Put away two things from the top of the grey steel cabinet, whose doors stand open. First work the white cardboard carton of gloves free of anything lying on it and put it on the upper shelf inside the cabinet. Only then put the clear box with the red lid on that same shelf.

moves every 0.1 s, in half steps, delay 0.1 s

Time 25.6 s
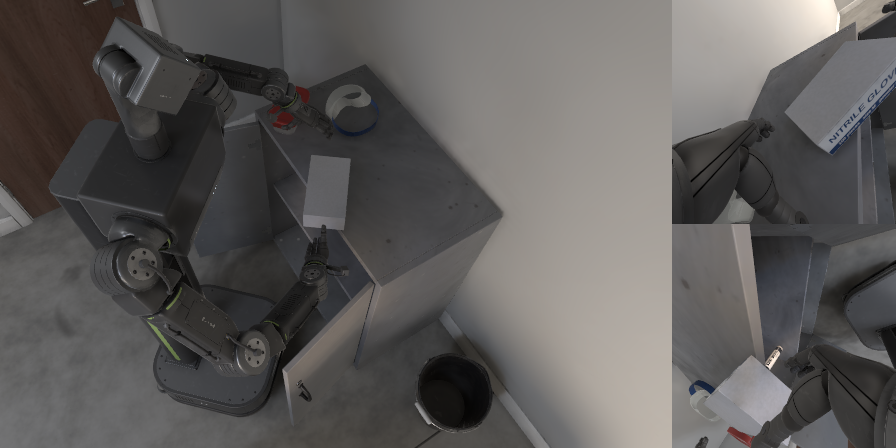C560 R506822430507486599501599514081t513490603i518589604m503590605r489590602l476588586e462772329 L492804508496600507402495520081t513530589i518391590m504391592r489390589l475397572e400742511

L442496629494514502500e488544464
L443496625494514502500e506560466
L445498618494514502500e520552483
L453498598494512502500e525532498
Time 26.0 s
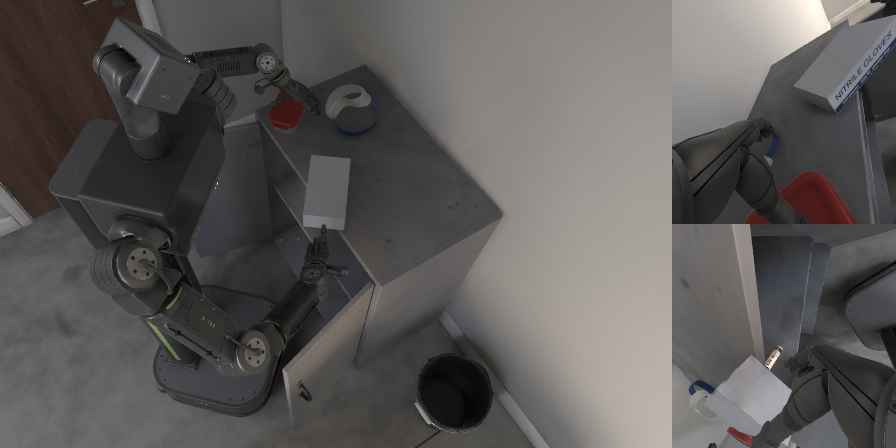C560 R506822430507486599501599514081t513490603i518589604m503590605r489590602l476588586e462772329 L484803527496600504403495526081t513530589i518391590m504391592r489390589l475397572e396748506

L464500575e523510511
L479498545498506501500
hold
L495498504
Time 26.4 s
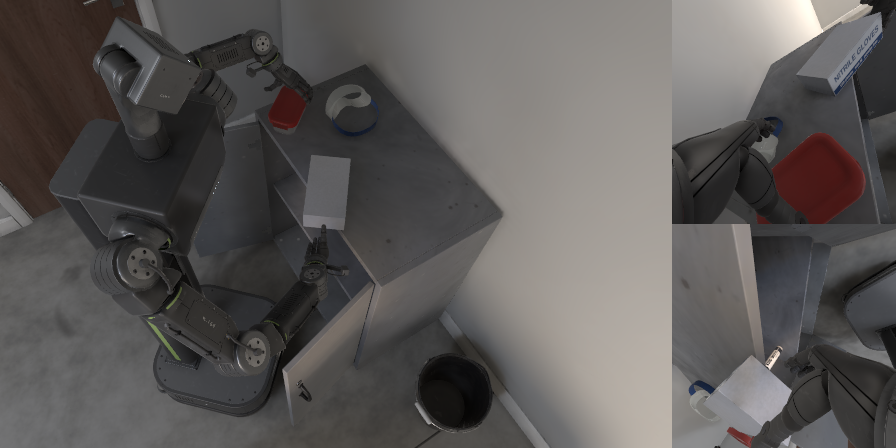C560 R506822430507486599501599514081t513490603i518589604m503590605r489590602l476588586e462772329 L477803542496600501405495531081t513530589i518391590m504391592r489390589l475397572e400751506

hold
hold
hold
R499502515500502500500 L498520501t500495505i500505504m500505504r500506504l501505505
R498502530 L497540503
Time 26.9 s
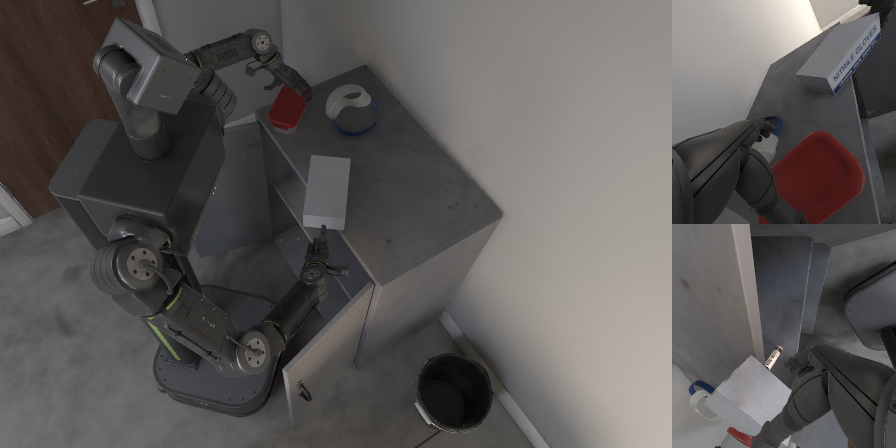C560 R506822430507486599501599514081t513490603i518589604m503590605r489590602l476588586e462772329 L477803542495600502405495532081t513530589i518391590m504391592r489390589l475397572e400751506

R498502545500504500500 L497556503i500505504m500505504r500506504l501504504
R501500548 L497560503i500505504m500505504r500505504
R503500547 L498558501t500499501
R502500544 L497552499t500499501
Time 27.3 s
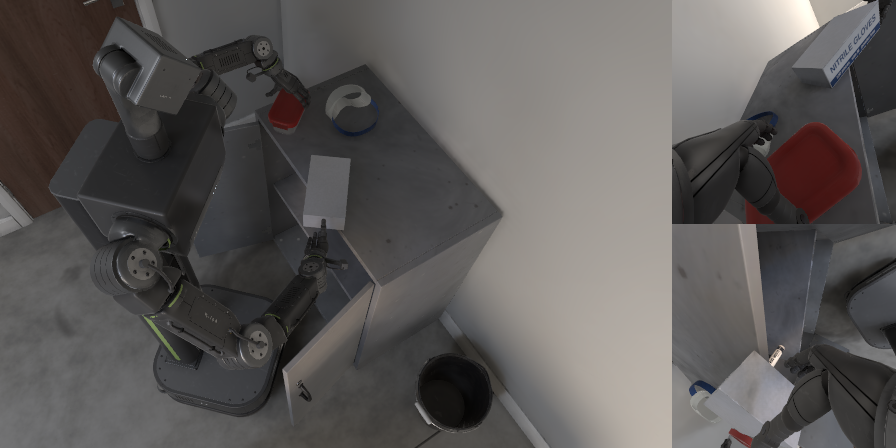C560 R506823436509486599501599514081t513490603i518589604m503590605r489590602l476588586e463772334 L477811543495600501405495532081t513525594i518396595m504397597r489396593l477404579e402754505

R501500542 L499536496t499498501m499500500
R500498538 Lt500497501i500503501m500501500
R500498525 L497506499t500498501i500501500m500499500
L497500499m501500500
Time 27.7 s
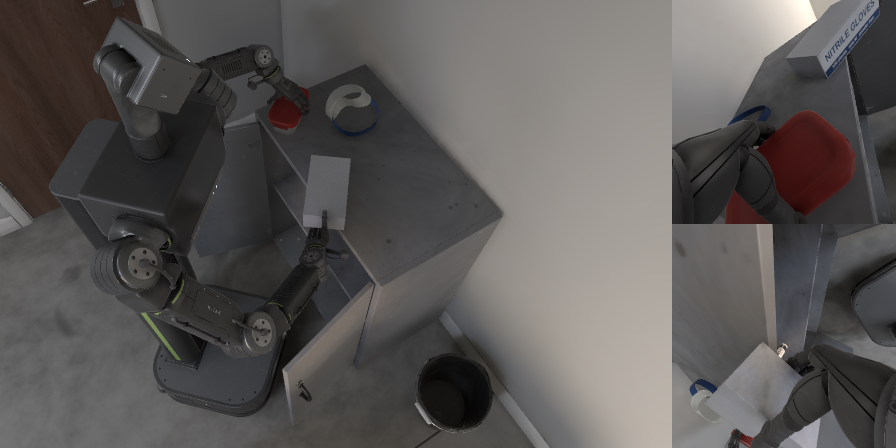C560 R507823443509486599501599514081t513490603i518589604m503590605r489590602l476588586e464773340 L477818543495600501405495532081t513523596i518400597m503399598r489399595l477404579e404757504

Li500499500m500499500
hold
hold
Rt500505501i500495501m500494500r500495500l500496502 Lt500495503m500506504r500506504l500505504
Rt500511501i500489501m500489500r500489500l500492504 Lt500489507m500512507r500511507l500510507
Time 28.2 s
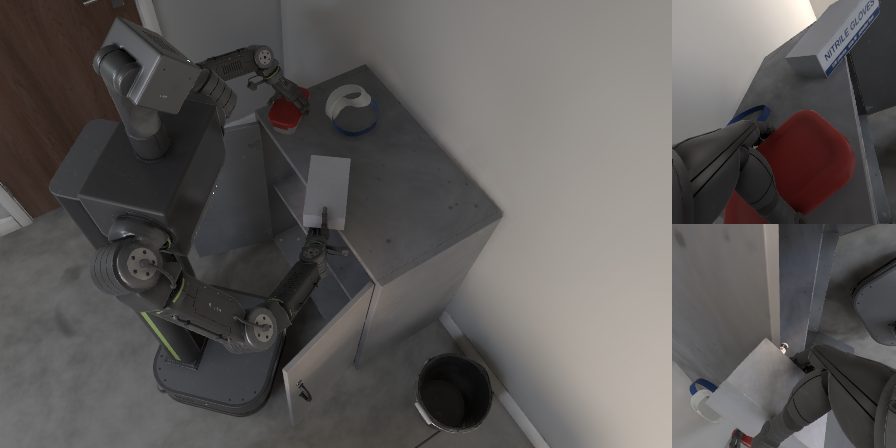C560 R507823445509486599501599514081t513490603i518589604m503590605r489590602l476588586e465772342 L477818543495600502405495532081t513522597i518399597m503398598r489399595l476403579e404757504

Rt500511501i500488501m500488500r500488500l500492504 Lt500489506m500513506r500512506l500510507
Rt500512500i500488500m500488500r500488500l500494503 Lt500495502i500502501m500501499r500503502l500502501
Rt500502500i500499500m500501500r500496500l501496502 Li500505502m500497497
Rt500510501i500497501m500499500r500499500l500501500 Lt497495501i500504502r501499499
